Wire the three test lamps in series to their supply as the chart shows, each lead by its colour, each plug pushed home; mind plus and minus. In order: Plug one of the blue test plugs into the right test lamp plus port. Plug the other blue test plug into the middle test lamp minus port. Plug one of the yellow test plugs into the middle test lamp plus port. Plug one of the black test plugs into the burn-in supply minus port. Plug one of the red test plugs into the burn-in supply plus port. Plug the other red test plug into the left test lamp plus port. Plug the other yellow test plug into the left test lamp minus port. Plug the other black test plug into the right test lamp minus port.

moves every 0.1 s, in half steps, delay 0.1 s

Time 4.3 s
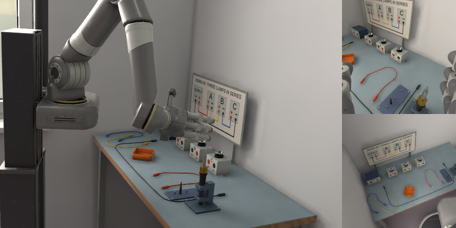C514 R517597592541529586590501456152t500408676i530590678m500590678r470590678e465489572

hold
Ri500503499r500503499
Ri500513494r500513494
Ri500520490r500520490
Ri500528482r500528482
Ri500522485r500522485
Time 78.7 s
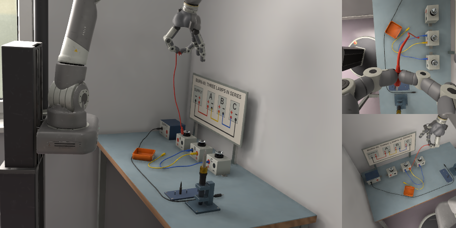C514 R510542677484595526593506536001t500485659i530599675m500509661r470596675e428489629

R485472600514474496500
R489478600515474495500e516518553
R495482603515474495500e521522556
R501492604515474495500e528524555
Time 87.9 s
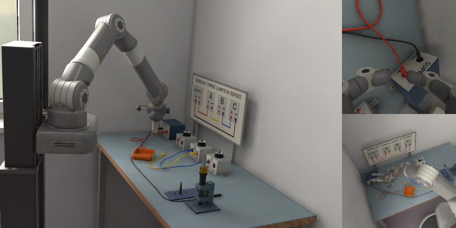C514 R489650771502577564508437577023t500476658i530624657m500522660r470623659e437524684

R487506467490534510500
R487502467491534511500
R487502467490532510500
R488502468489532512500
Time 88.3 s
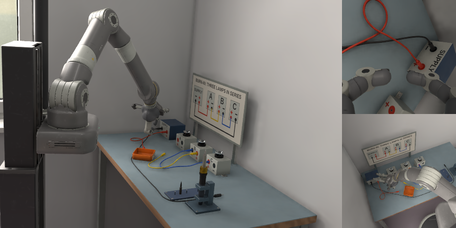C514 R485651762513582555536444574023t500476658i530624657m500522660r470623659e429518681

R487504470488532514500e474492497
R489504471488532514500e460498505
R487504470487532515500e449506513
R487506470485530514500
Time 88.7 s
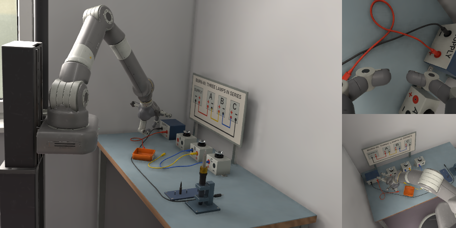C514 R483652756517587546556454568023t500476658i530624657m500522660r470623659e424517681

R491506472485530514500
R491508472484530516500
R491508472482530515500
R491510472480530514500
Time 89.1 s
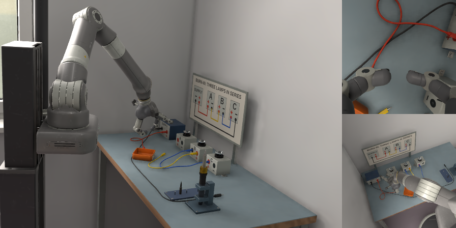C514 R481654749515594532576469557023t500476658i530624657m500522660r470623659e413521685

R488510472480528514500
R490512473480528514500
R492516473480528514500
R492518474479526513500
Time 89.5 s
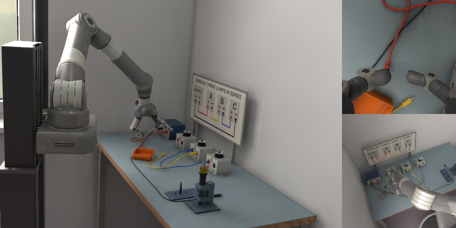C514 R478656743509598515590485542023t500476658i530624657m500522660r470623659e406528690

R494522483482520511500
R498524492489512507500e503536523
R500516496494506503500
R500506500
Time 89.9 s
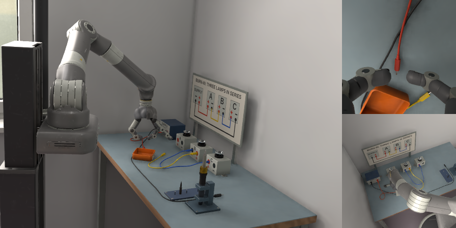C514 R477661738502600501596498527023t500476658i530624657m500522660r470623659e406537696

hold
hold
R499516502
R498532503502500501500
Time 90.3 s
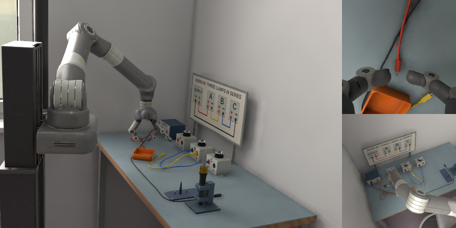C514 R477662738502600500596498527023t500476658i530624657m500522660r470623659e406537696

R499540502
R500538500500502500500
R501528498
R500516500
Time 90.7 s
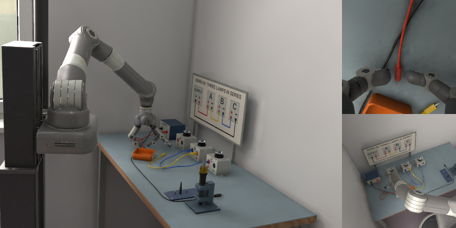C514 R477670739502600500596498527023t500476658i530624657m500522660r470623659e407541698

R500506500
hold
hold
Rt500505500m500495500r500502498
hold
